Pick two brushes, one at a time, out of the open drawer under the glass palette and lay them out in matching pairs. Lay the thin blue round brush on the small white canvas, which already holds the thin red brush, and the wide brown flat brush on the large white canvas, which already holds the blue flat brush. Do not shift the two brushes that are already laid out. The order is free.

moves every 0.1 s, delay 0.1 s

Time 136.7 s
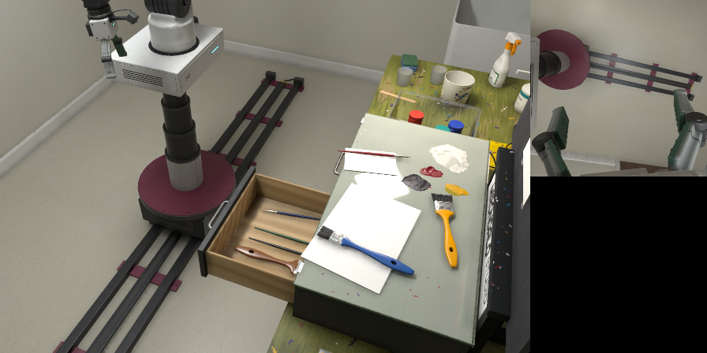C543 R396681563511599493501493400126e422558671

hold
R505501495499500499500
R512503487499499498488
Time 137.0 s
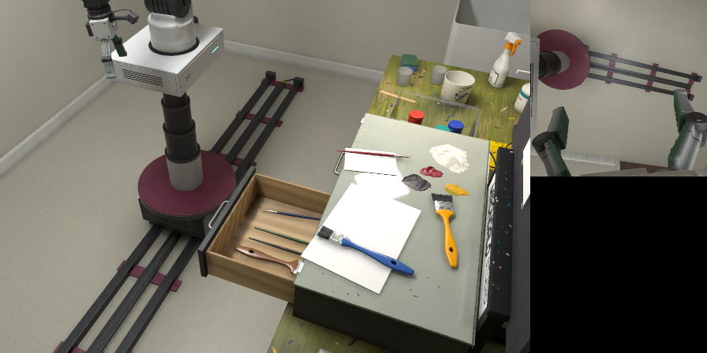C543 R397681563512599493501493400126e422558671

R523506476498499497500
R533508465497499496475
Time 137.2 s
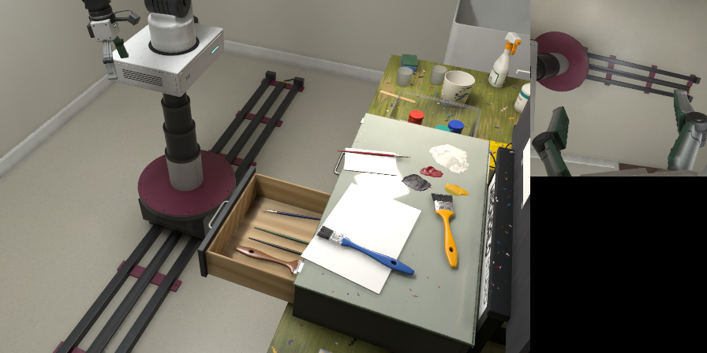C543 R399681561513599492501492400124e421558670

R542510456496499494500
R548512450495499492482
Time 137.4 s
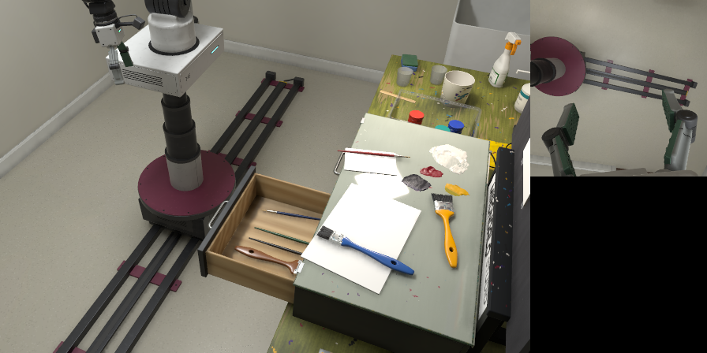C543 R406683553516598490501490401101e419558662

R551514447495500491500
R552514447495501491482
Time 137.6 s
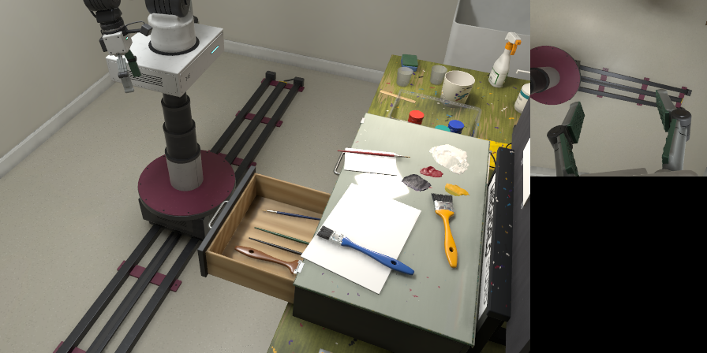C543 R415685544520597488501487401089e418559654

R552514447496502491500
R552515446497502490482
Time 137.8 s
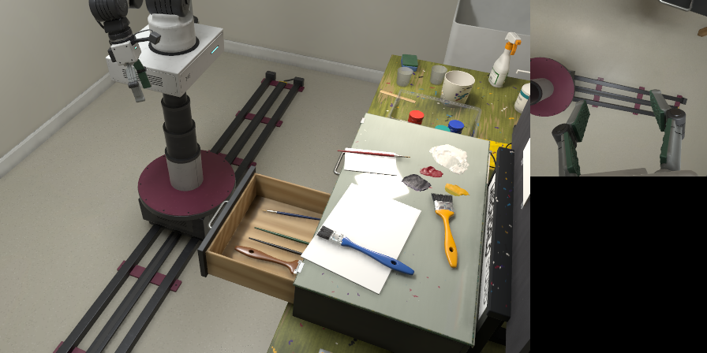C543 R423688535525596485500485401077e418560646

R553516445497503490500
R553517444497503489481
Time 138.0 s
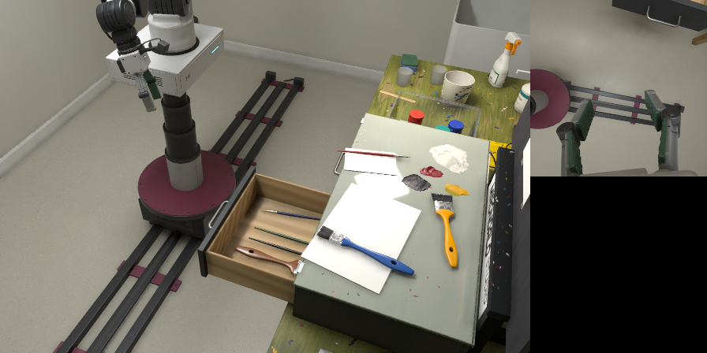C543 R430690528528594484498484401065e418561641

R553517445498504489500
R553518445498504489481
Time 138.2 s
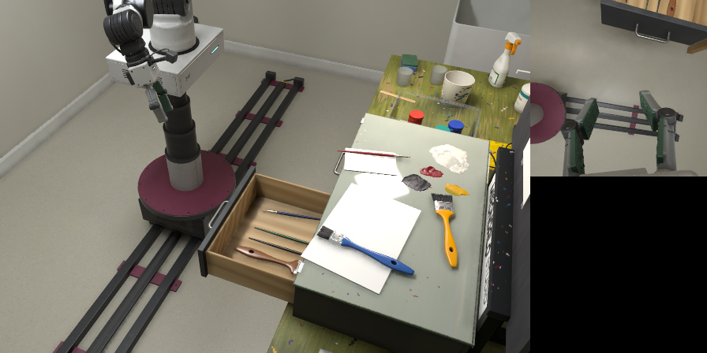C543 R441693516535592482494483402052e420565627

R553519445499505489500
R553520446499505489486
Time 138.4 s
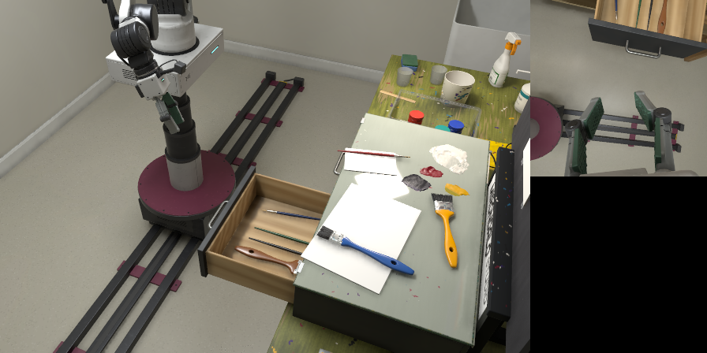C543 R450697507540590480491482402039e422569618

R552521446499506489500
R551522446500506489500
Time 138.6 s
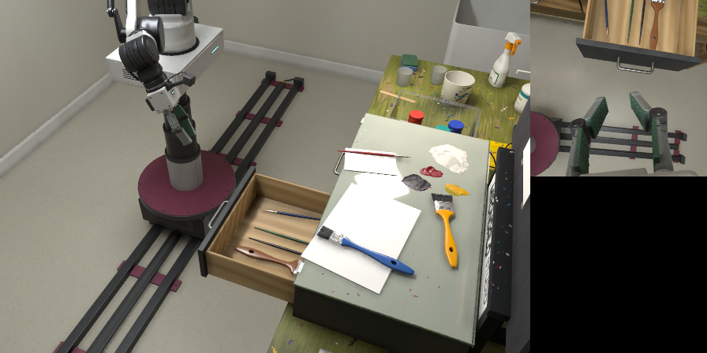C543 R459700498545587479487483402031e424574609

R551523447500506488500
R550524447501506488500
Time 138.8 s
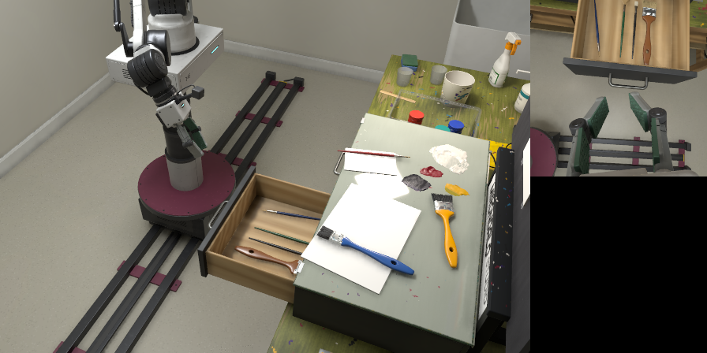C543 R467704489549584478482484403031e427579601

R550525447501507488500
R550526448502507488500
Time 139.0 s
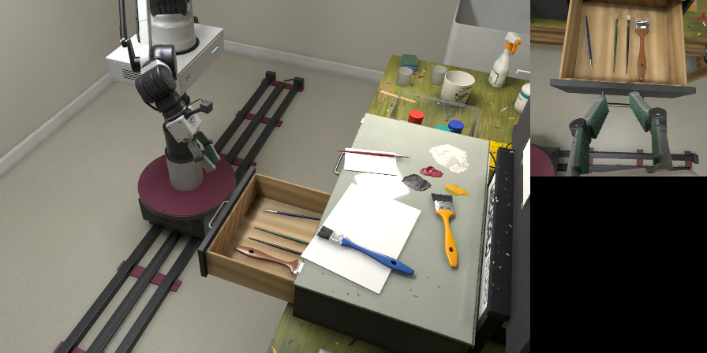C543 R473707482553582477479486403031e428583597

R550528448502507488500
R550530448503507488500
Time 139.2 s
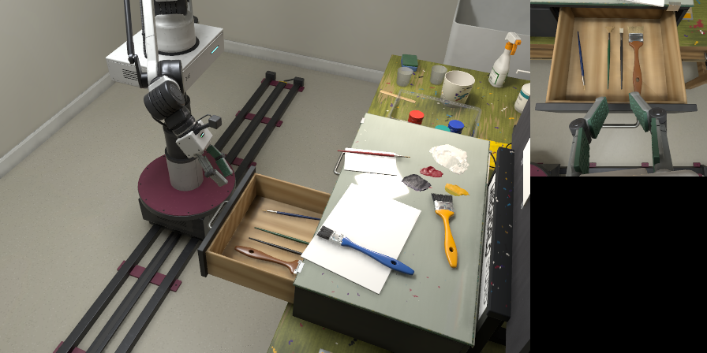C543 R484713471558577476473490404031e433594585

R548531449503508488500
R544530453503507489500
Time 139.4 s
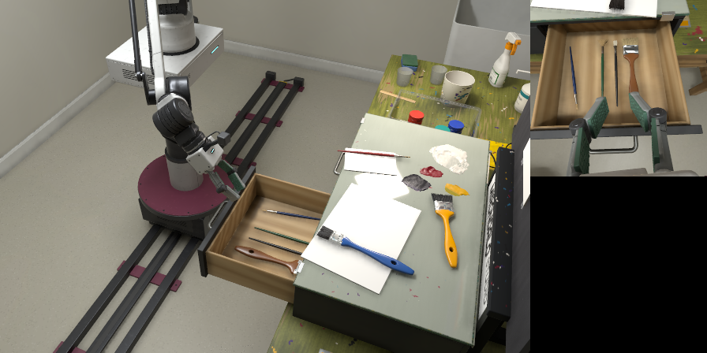C543 R492718462562574475469494405031e436603578

R536526461502506491500
R527520471502505493500
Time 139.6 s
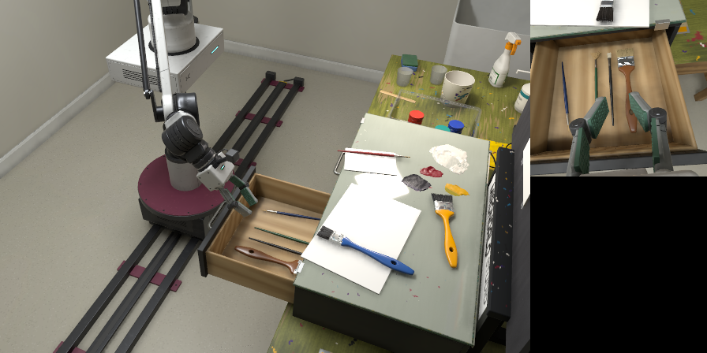C543 R499723455565571474465497406031e439611573

R518513481501503495500
hold
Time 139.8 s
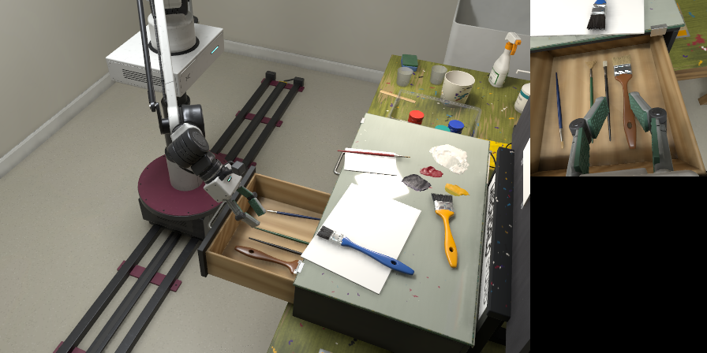C543 R503726451567569473463500407031e440617570

hold
hold
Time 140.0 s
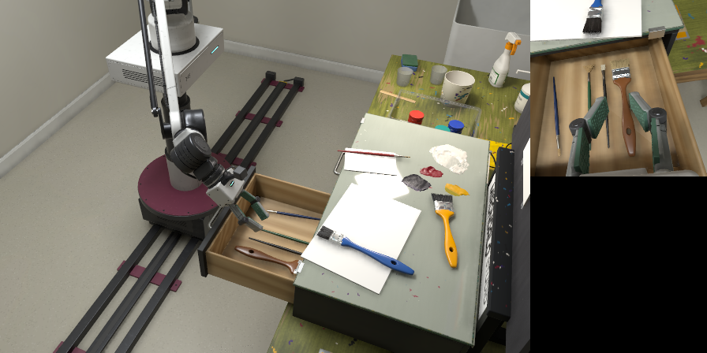C543 R504726450568568473463500407031e440618569

hold
R505511497
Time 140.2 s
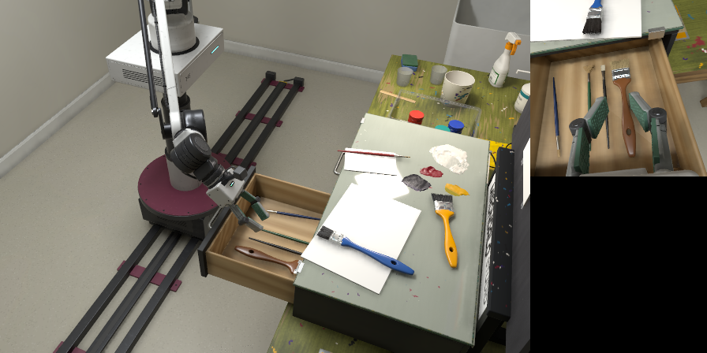C543 R504726450568568473463500407031e440618569

R512524494
R521540490
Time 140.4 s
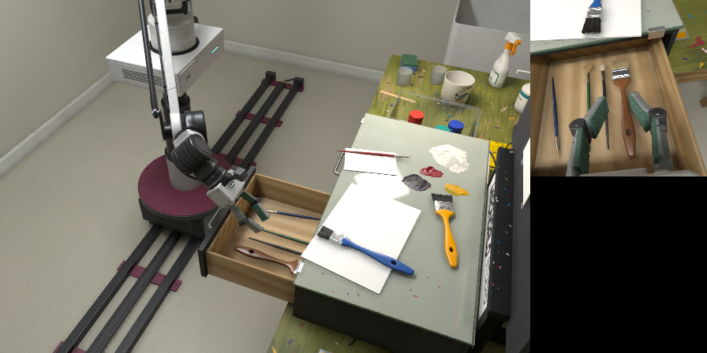C543 R504728450568568473463500407031e440618569

R526550488
R529556487
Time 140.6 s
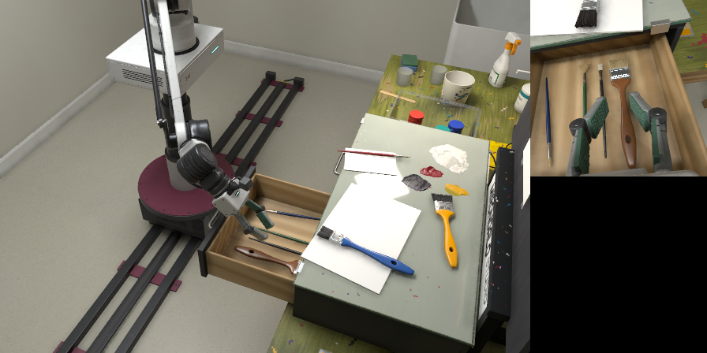C543 R508735448568568473463500407031e442624567

R529557487
R523550489
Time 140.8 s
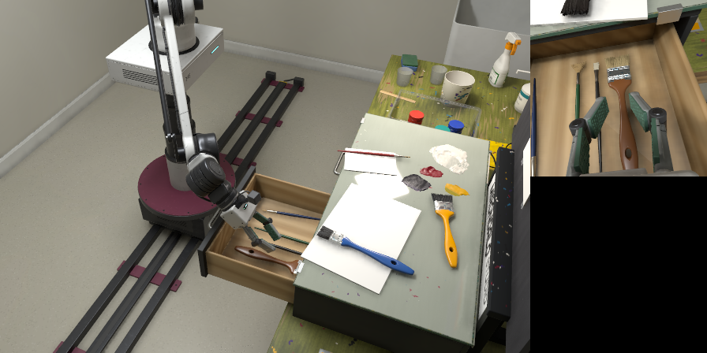C543 R514747445568568473463500407031e446638562

R517539492
R510526496
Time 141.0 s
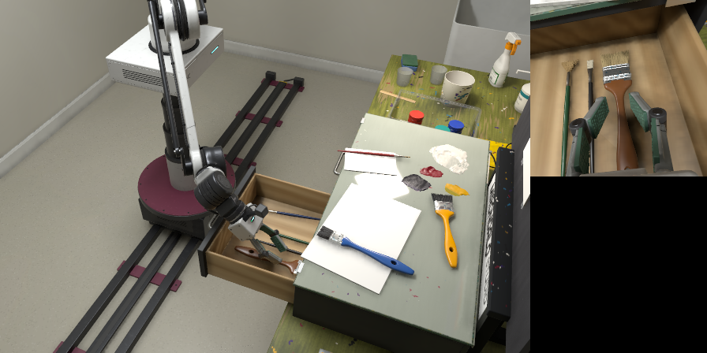C543 R518755443568568473463500407031e448646561

R505517498
hold
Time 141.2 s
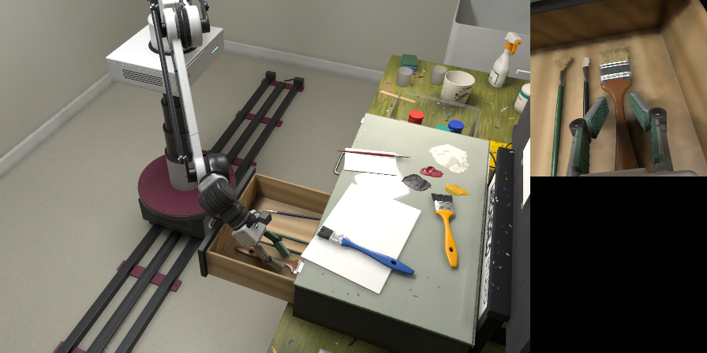C543 R519758443568568473463500407031e449649560

hold
R500505499500500500490
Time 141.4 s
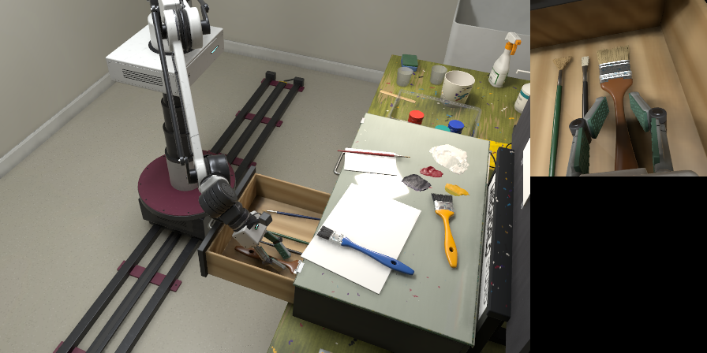C543 R519758443568568472463500407031e449649560

R500505499500500500490
R500505499500500501490
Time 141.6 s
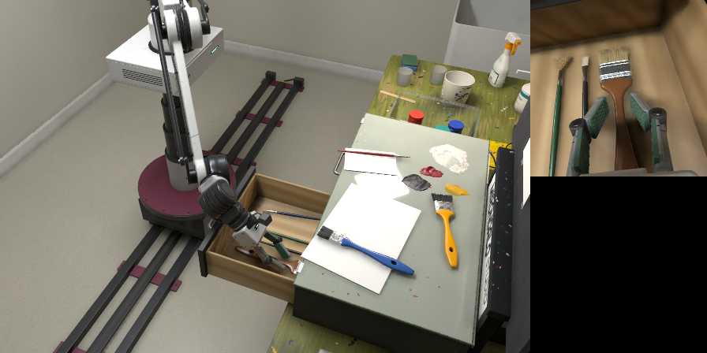C543 R519758443568567472463500407029e449649560

R500505499500501501475
hold
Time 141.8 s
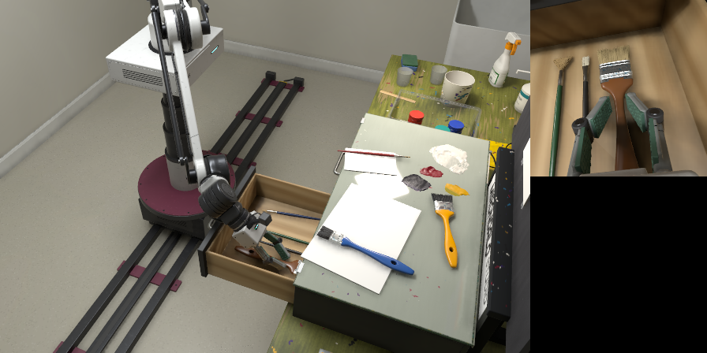C543 R519758443568568472463500407016e449649560

hold
hold
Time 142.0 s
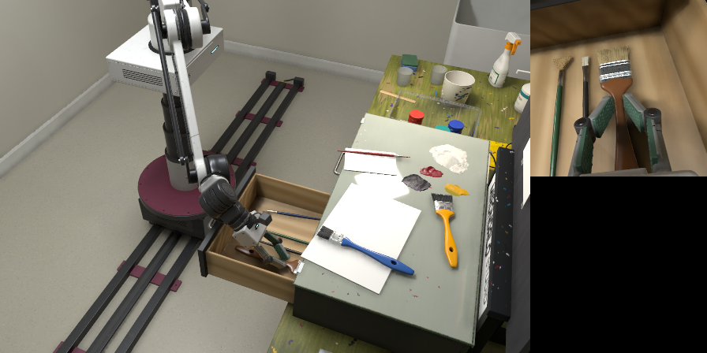C543 R519758443568568472462500407015e449649560

hold
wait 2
R499496499501500503500
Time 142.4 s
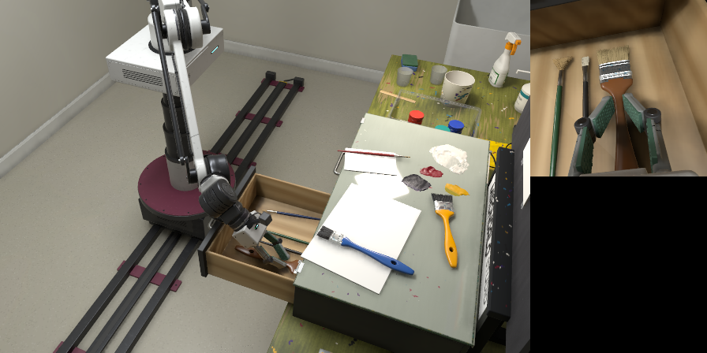C543 R519758443568568472462500407014e449649560

R499487499503500506500
R498479500504500510500
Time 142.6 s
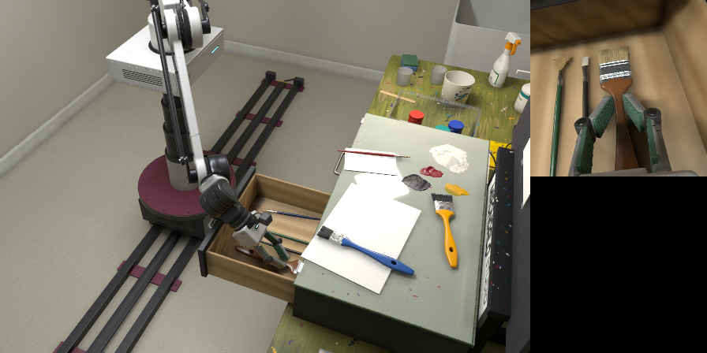C543 R519757443566570473462500407014e449648561

R497474502505500512500
R496475503505500515500
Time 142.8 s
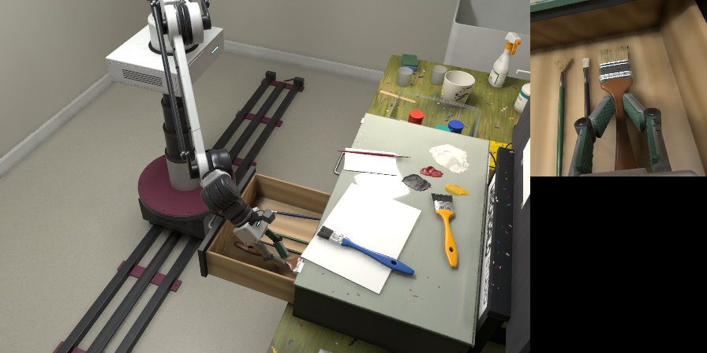C543 R518753443562575475462500407014e450644562

R495475504506500516500
R493472507506500516500
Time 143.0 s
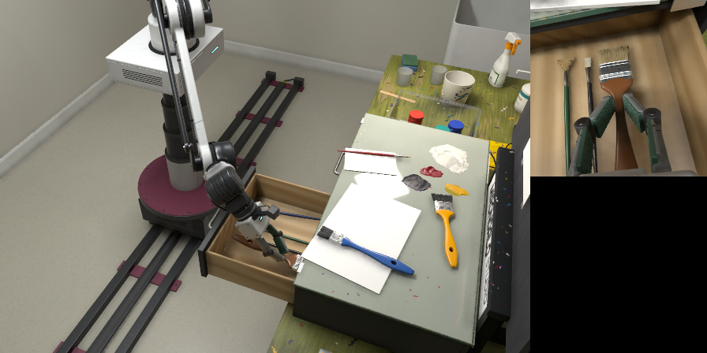C543 R518750443556579477462500407014e451642562

R490469510506501516500
R487464517505501513500
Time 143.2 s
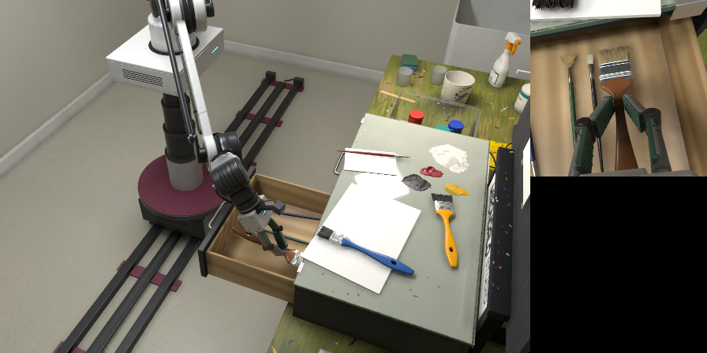C543 R516745444549585480462500407014e452638564

R485458523504501509500
R485455528501502503500
